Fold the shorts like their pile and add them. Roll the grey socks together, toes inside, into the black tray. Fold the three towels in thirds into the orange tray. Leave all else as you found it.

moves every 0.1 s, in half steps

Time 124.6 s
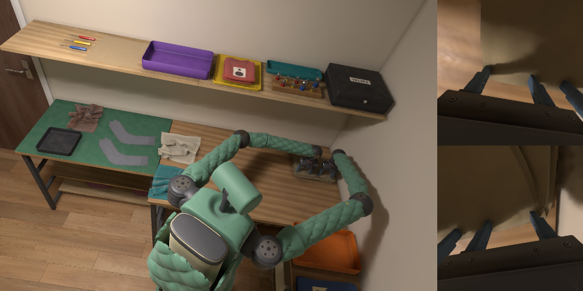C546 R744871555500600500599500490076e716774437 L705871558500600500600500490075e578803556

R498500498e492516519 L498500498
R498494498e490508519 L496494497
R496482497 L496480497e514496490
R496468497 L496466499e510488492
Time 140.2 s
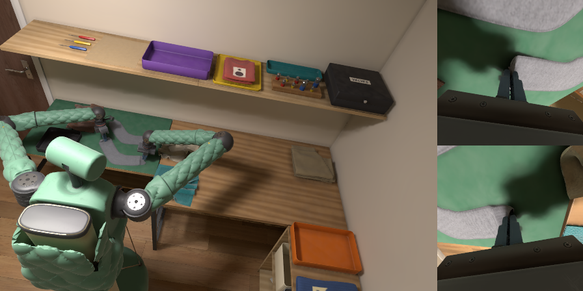C546 R431877562479598499598521503003e548771515 L360877594512598483558479421004e245808539

R518456512500500510500e521498475 L502456509493500495500
R515458519499500508500e517504483 L503458515493500495500
R514460525499500506500e510502490 L504460523494500497500
R511464530499500506500e505504497 L505464529496500497500
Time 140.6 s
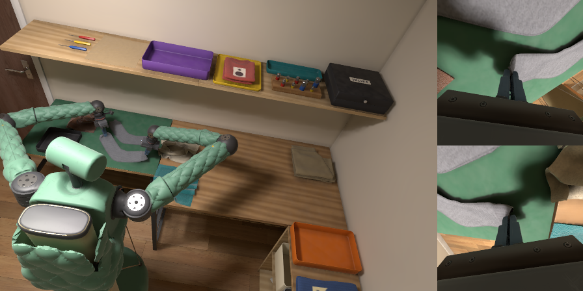C546 R435868566474596499596526503003e553770509 L360868597516596478557473422004e246805540

R509466536501500506500e498502502 L506466534496500497500
R509470540501500504500 L506468536496500497500
R506474536501500504500 L504476533496500497500
R503482527 L501484525498500498500
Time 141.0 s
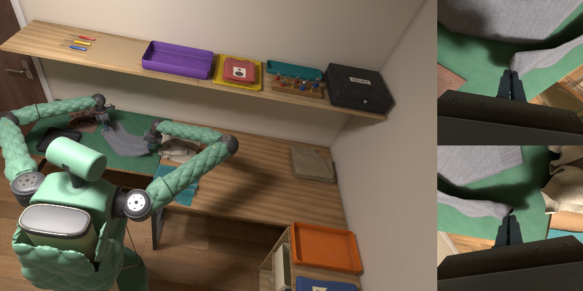C546 R436863574470595499595530503003e553770508 L361862604517595476557470423004e250803543

R501490514500500502500 L502490513
R501494506 L501494504
R500496500 L500496500
hold
hold
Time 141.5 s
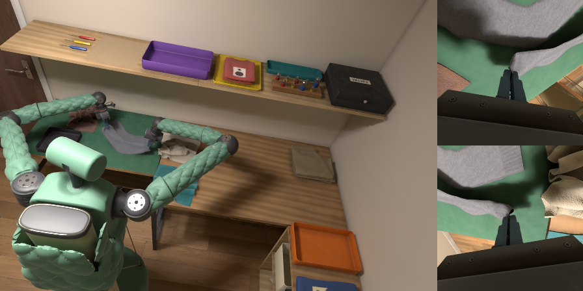C546 R437861577469595499595531503003e553770509 L362861607518595475556470423004e251803544

hold
hold
R498498498 L498498498
R498500500
hold
R498498498
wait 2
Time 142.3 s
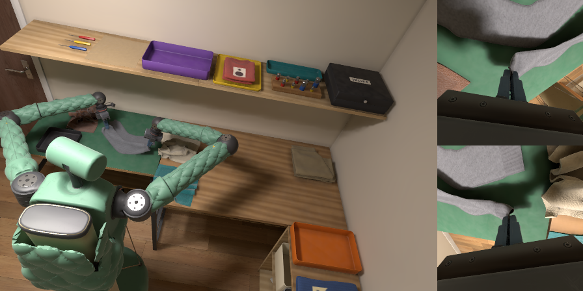C546 R436861577469595499595531503003e553770509 L361861607518595475556470423004e251803544

hold
R501498504 L499498506
R503498515 L499498514498500500500
R505498529500500502500 L503498529
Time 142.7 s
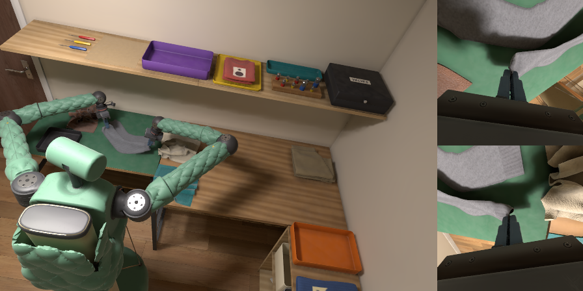C546 R437861580469595499595531503003e552770510 L361861610518595474556469423004e252803545

R504500542e483512523 L502500541498500498500
R505502550501500504500e481516527 L505502550
R506504554e478516529 L506506554498500498500
R508508552502500502500 L506508554
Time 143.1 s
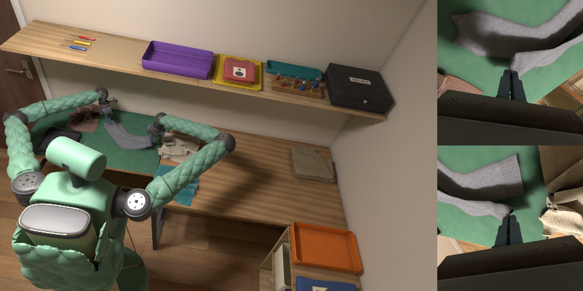C546 R438863591467594499594533503003e550772513 L363863621520594473555466424004e258804549

R507510550502500502500 L505512552
R505518548500500502500 L503518547500500500500e550510528
R506528546 L504528545
R506536544 L504536543
